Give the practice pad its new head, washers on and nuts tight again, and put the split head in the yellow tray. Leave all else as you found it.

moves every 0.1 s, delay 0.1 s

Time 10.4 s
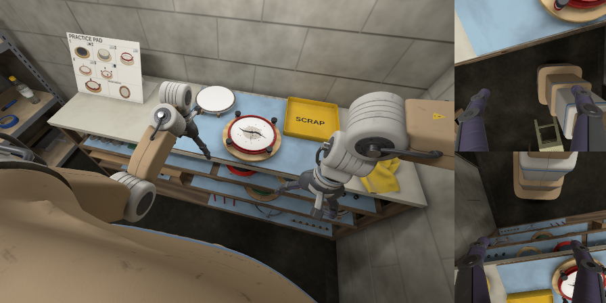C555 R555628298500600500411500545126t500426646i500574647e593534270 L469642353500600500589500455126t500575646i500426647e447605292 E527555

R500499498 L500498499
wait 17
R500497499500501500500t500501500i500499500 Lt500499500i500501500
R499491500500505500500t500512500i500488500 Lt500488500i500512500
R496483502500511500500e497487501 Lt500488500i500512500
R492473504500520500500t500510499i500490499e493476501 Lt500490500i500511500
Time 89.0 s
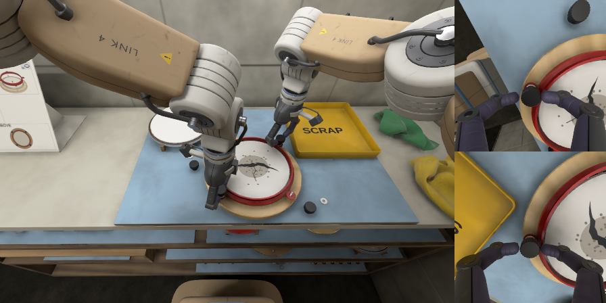C549 R543606355500600500424500435030t500476630i500523630e561526303 L499606311499600500533501594031t500524630i500476631e454506294 E500549

R500499497500558500500e496503500 L499499499500557500500e499502501
R500499497500558500500e497502500 L500498499500558499500
R500499498500559500500e497502500 L499499500500560499500e499501501
R500499498500558500500e497502500 L499499499500558500500e499503502
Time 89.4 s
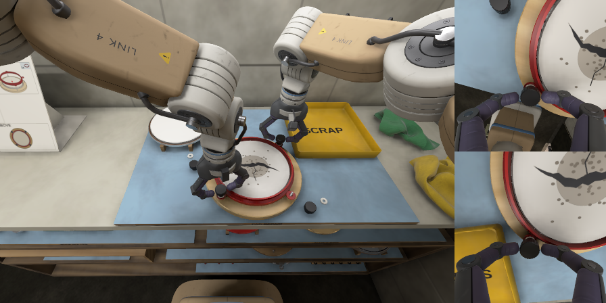C549 R542606354500600500404500526030t500476630i500523630e561526303 L499606311500600500597500525031t500524630i500476631e454505293 E500549

R500498497500558500500e498501500 L500499499500558500500e498504503
R500499497500558500500e497503500 L500499499500558500500e501502501
R501499497500559500500e497504500 L500499499501559500500e500501501
R500499497500559500500e498503500 L500498499501558500500e500501501
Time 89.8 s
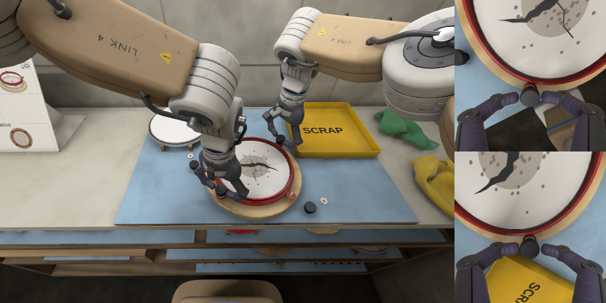C549 R543607355500600500458500591030t500476630i500523630e560526303 L499606311500600500582500442031t500524630i500476631e454505294 E500549

R500498498500558500500 L500498499500558500500
R500498498500554500500e492510500 L499499499500554500500e503497498
R500499497500535500500 L499499499500535500500
hold
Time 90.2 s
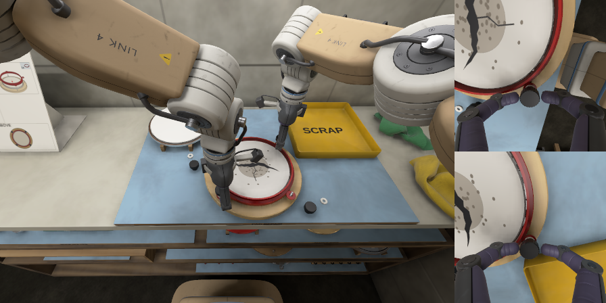C549 R543606355500600500536500593030t500476630i500523630e558528303 L499606311500600501515501401031t500524630i500476631e455504293 E500549

R500499497501502500500 L500499499500502500500
L499499499
hold
Rt500505500i500495500 Lt500496500i500506499
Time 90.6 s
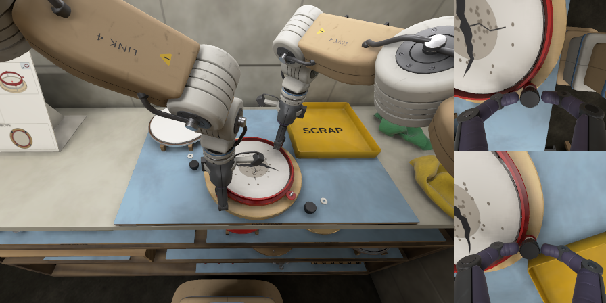C549 R543606355500600500540500592030t500476630i500523630e559528303 L499606311500600500510500401031t500524630i500476631e455504293 E500549

R501498496500499500500 L500498499500499500500
R501498496500497500500i500495500 L500498499500497500500t500496500i500505500
R501499497500488500500t500498500i500499500 L499499499500488500500t500502500i500501500
R500499497500476500500t500501498i500495498 L499499499500476500500t500499499i500505498
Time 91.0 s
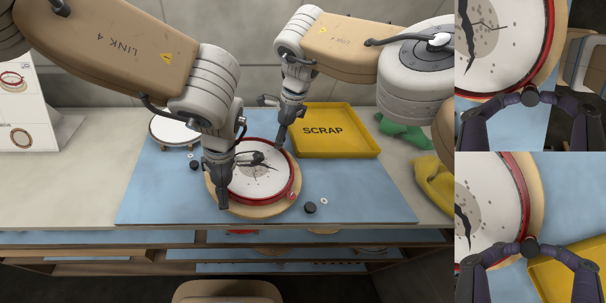C549 R543606355500600500538500592024t500479631i500520631e560528303 L499606311500600500512500401024t500521630i500480631e455504293 E500549

R500499497500460500500t500505497i500491496 L500499499500460500500t500496497i500509495
R499499497500447500500t500508496i500489494 L499499498500447500500t500493496i500512493
R499498496500440500500 L499498498500441500500t500494497i500511495
R500498496500441500500t500508497i500488495 L500498498500441500500t500493497i500512495
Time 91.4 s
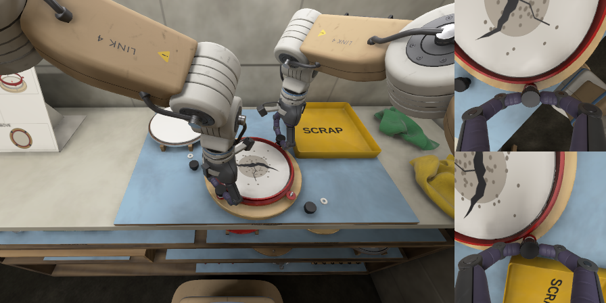C549 R543607355500600500473500596021t500480629i500518630e561525302 L498606311500600500571500429022t500520629i500482630e453507295 E500549

R500498496500440500500e500498500 L500498498500439500500
R500498497500441500500e497504501 L500498498501440500500
R500498497500440500500e498505502 L500499498501440500500
R500498497500440500500e498502501 L500499498500441500500
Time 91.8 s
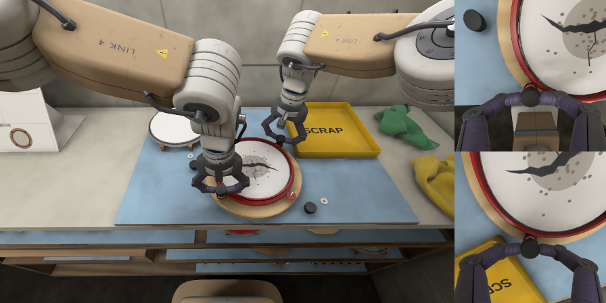C549 R543606354500600500413500550021t500480629i500518630e562522302 L499606311500600500600500500021t500520629i500482630e450513298 E500549

R500499497500439500500e497502500 L500498498500439500500
R500499497500439500500e497503500 L500499498500439500500e502504501
R500498496500440500500e497502500 L500499498500440500500
R500498496500439500500e498503500 L501498498500439500500e502500500
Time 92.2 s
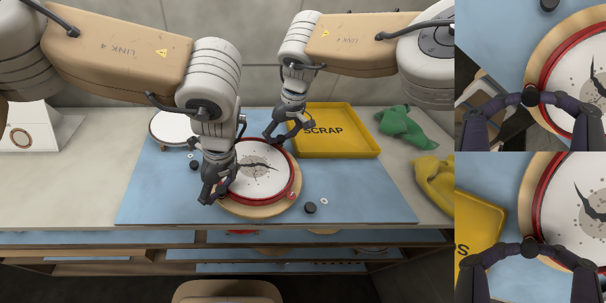C549 R543606354500600500407500464021t500480630i500518630e562522302 L499606311500600500563500578021t500520629i500482630e449516299 E500549

R500499497500441500500e497504501 L501498498500440500500e502499499
R500499497501439500500e497504501 L501498498500439500500e502501499
R500498497501440500500e497504501 L500498499500440500500e501501500
R500498497500440500500e497503500 L500498499500440500500e501502501
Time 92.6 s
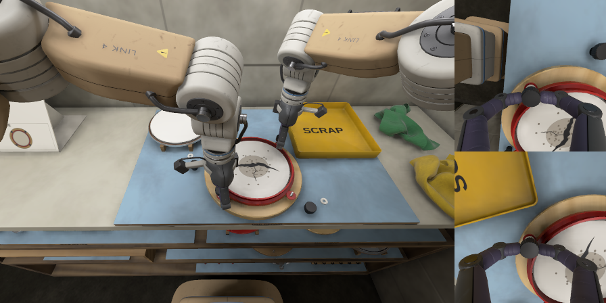C549 R543606354500600500481500402021t500480630i500517630e563522302 L499606310500600500468500595021t500520630i500483630e450516299 E500549

R500499497500439500500e496503500 L500498499500439500500e501500500
R500499497500439500500e496504500 L500498499500439500500e501501500
R500499497500438500500e497503500 L500498499500439500500e501501500
R500498497501439500500e497502500 L500498499500439500500e500499499
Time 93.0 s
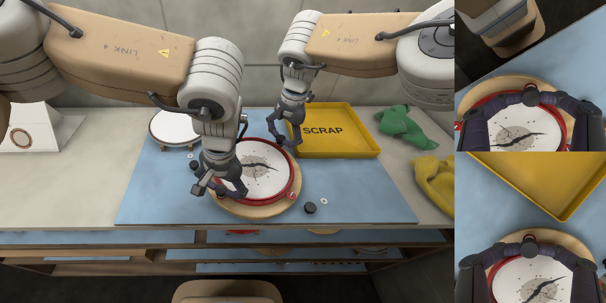C549 R543606354500600499565500424021t500480630i500517630e562522302 L499606311500600500406500534021t500520630i500483630e450516299 E500549

R500498497501440500500e497503500 L499498499500439500500e501501500
R500499497500440500500e496503500 L499498499500440500500e499501501
R499499498500440500500 L499498499500440499500e500503501
R499498497500444500500 L499498499500444500500
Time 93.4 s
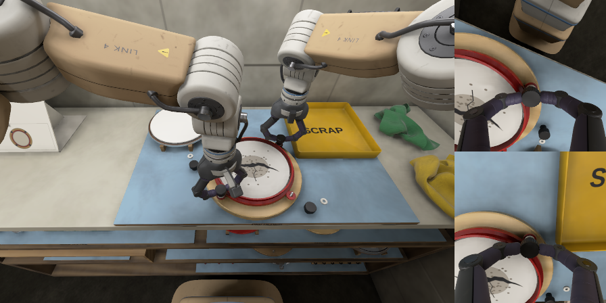C549 R543606354500600500600500492021t500480630i500518631e562522302 L499606311500600500409500458021t500520630i500483630e450517299 E500549

R500498497500465500500 L499498499500465500500
R500499497500486500500
hold
L499498498500500500500
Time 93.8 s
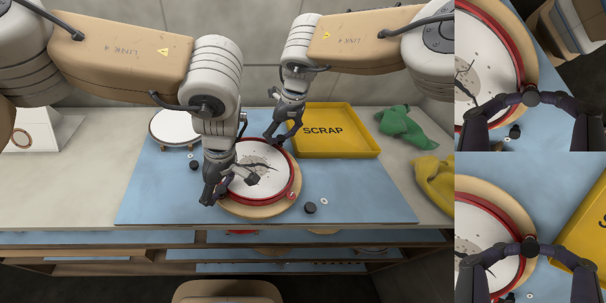C549 R543606354500600500589500545021t500480630i500518631e562519301 L499606311500600500444500417021t500520630i500482630e449519300 E500549

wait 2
R500499497500505500500t500505498i500490495 L499499498500503500500t500494497i500509496
R500499497500509500500t500502499i500496498 L499499498500508500500t500498499i500503499
R500499497501516500500t500499500i500501500 L499499498500516500500t500501500i500499500
R500499497501526500500t500497500i500503500 L500499498500525500500t500504500i500497500
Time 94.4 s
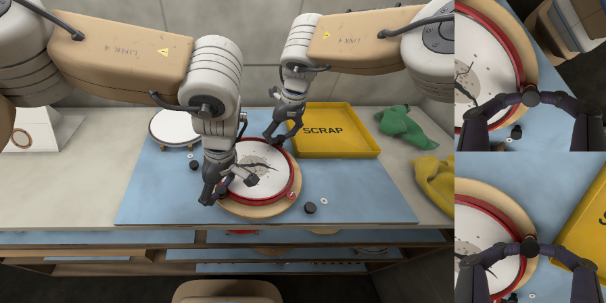C549 R543606354500600499592500540022t500480630i500518631e562519301 L499606311500600500439500420022t500520630i500482631e449518300 E500549

R500499497500541500500t500496500i500503500e495515503 L500499499500539500500t500504500i500497500
R500499498500554500500 L500499499500553499500
R500499498500559500500t500499500i500503500 L499499499500559499500t500501500i500498500e503488495
R500499497500560500500i500502500e493511500 L499498499501560500500i500498500
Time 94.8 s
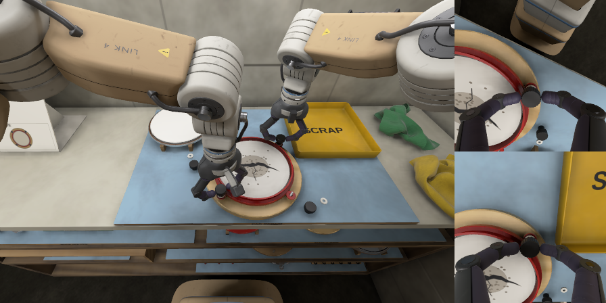C549 R543606354500600500600500496028t500477630i500521631e562523303 L499606311500600500411500454028t500524630i500479631e450516299 E500549

R500499496500560500500e495506499 L499498498501560500500
R500499497500560500500e496503499 L499498498500560500500
R499499497500560500500e496502499 L499499499500560500500
R499499497500559500500e496502499 L499499499500559500500t500499501
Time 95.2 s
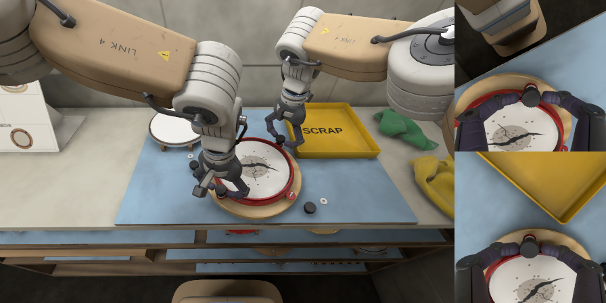C549 R543606354500600500550500414031t500476630i500523631e562526303 L499606311500600500413500550031t500525630i500477631e452510297 E500549

R500498497500560500500e496503499 L499498499500560500500
R500499497500560500500e495504500 L499499499500560500500e504495495
R500499497500561500500e496503500 L499499499500561500500e501501499
R500498498500559500500e496502500 L499498499500559500500
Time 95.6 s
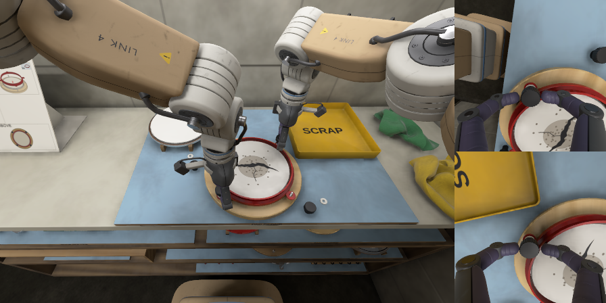C549 R542606354500600500465500406031t500476630i500523631e561526303 L499606311500600500485500599030t500524630i500477631e454506294 E500549

R500498498500559500500e497502500 L499498499500558500500e500501501
R500499497500559500500e497502500 L500499499500559500500
R500499497500559500500e497502500 L499499499500559499500e500502501
R500499497500560500500e497503500 L499499499500561500500e497503503
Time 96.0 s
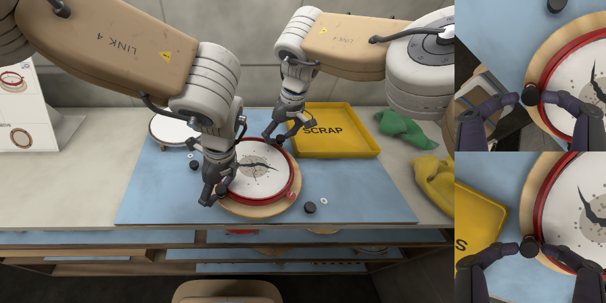C549 R542606354500600500406500467031t500476630i500523631e561525303 L499606311499600500566501575030t500524630i500477631e454505293 E500549

R500499498500559500500e496503500 L499499499500559500500e499503502
R500499498500560500500e496504500 L500499499500560500500e501500500
R500498497500561501500e497504500 L500498499500561500500e500502501
R501499497500560501500e498503500 L500499499500559499500e498503502
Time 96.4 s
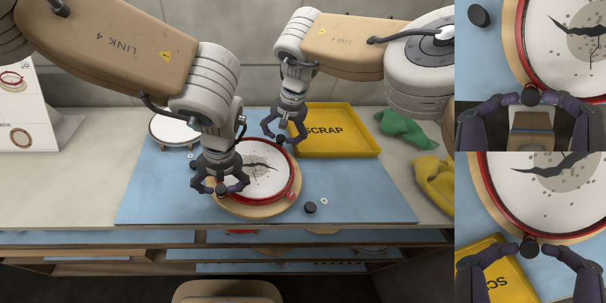C549 R542606355500600500415500553031t500476630i500523631e560525303 L498606311500600500600500496030t500524630i500477631e454505293 E500549

R501499497500560500500e498502500 L500499500500559499500e500501500
R500498497500560500500e497501500 L499498500501560500500e501500499
R500498497500559500500 L499498499501560500500
R500499498500555500500e492510500 L500499499500555500500e503500500
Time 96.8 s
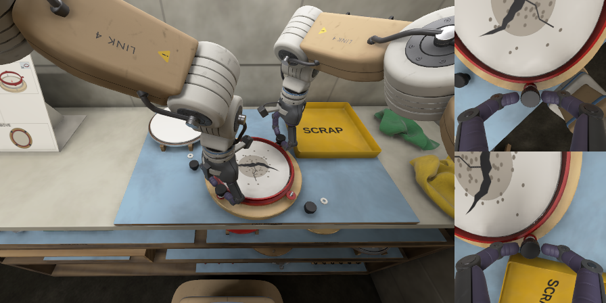C549 R543606354500600500488500599031t500476630i500523631e561526303 L499606311500600500559500420030t500524630i500477631e454505293 E500549

R500500497500535500500 L500499499500535500500
R501499497500513500500 L500499499500513500500
hold
hold
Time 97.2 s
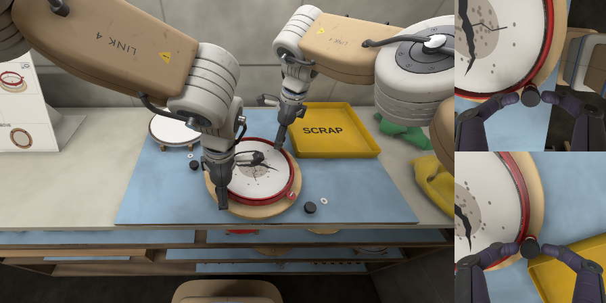C549 R543606355500600500540500592031t500476630i500523631e559528303 L499606311500600500511500401030t500524630i500477631e455504293 E500549

Rt500506500i500495499 Lt500495500i500505500
R500499496501497500500 L499498499500497500500
R500499496501488500500i500495500 L499498499500488500500i500505500
R500498497500476500500t500498500i500499500 L499499499500476500500t500501499i500501499
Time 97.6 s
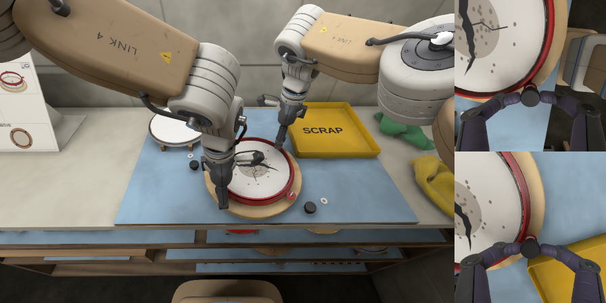C549 R543606354500600500536500593024t500480630i500520631e560528303 L499606311500600500515500401024t500520631i500480631e455504293 E500549

R500498498500460499500t500500498i500495497 L499499499500460500500t500499497i500505497
R499499498500447500500t500504497i500491495 L499499498500447499500t500495496i500510495
R500499497500442500500t500507496i500488494 L499499498500441500500t500493496i500512494
R500498496500440500500i500490496 L499499498500440500500i500511495
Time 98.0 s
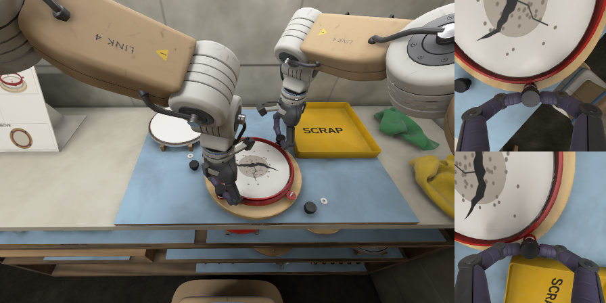C549 R543606355500600500473500596022t500480629i500518629e561525303 L499606311501600500571500429022t500520629i500482630e452507295 E500549

R500498496500440500500t500507497i500489496e500498500 L500499498500440500500t500492497i500512495
R500498497500440500500e498503501 L500499498500440500500
R500498497500440500500t500507497e498503501 L500499498500440500500t500493497
R500498497500441500500e496503500 L500499498500441500500
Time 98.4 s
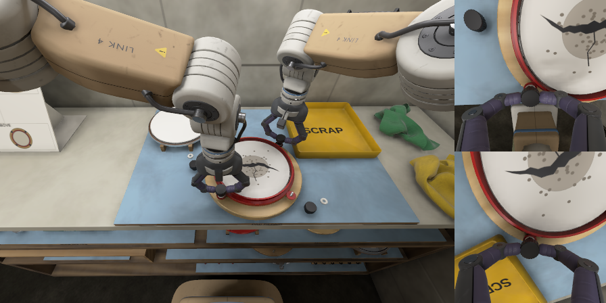C549 R543606354500600500408500539022t500480629i500518630e562522302 L499606311500600500599500512022t500520629i500481630e450513298 E500549

R500499497500441500500e497503500 L500499498500441500500e501508503
R500499497500441500500e496502500 L500499498500441500500
R500499497500439500500e497503500 L500499498500439501500e503501500
R500499497501440500500e497504500 L500499498500440500500e503500499
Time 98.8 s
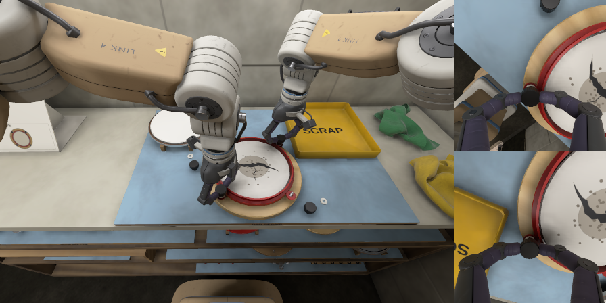C549 R543606354500600500407499463021t500480630i500518630e563522302 L498606311500600500563500578022t500520629i500482630e449517300 E500549

R500498497501440500500e497504501 L501499498500440500500e502500499
R500499497500439500500e496504500 L501499498500440500500e502500500
R500499497500440500500e496503500 L501499499500440500500e501501500
R500498497501439500500e496503500 L500499499500439500500e500502500
